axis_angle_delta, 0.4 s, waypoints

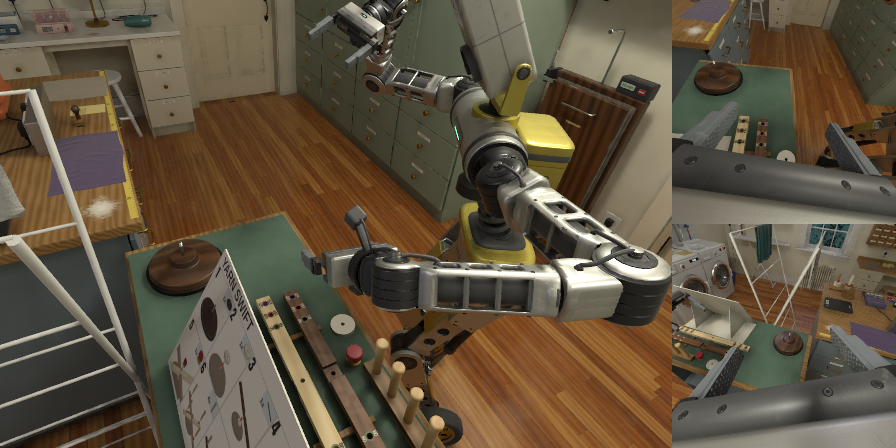R 423 -75 503, 63 69 -37, 78 -55 29, 110. L 350 366 285, 41 -77 -49, -90 -43 -7, 110. Base. Camera 324 901 783, 5 -77 -63, -99 -10 5

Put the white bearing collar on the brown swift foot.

right position: 0.0 0.0 0.0
left position: 0.0 0.0 0.0
base: 8.7 0.6 8.1
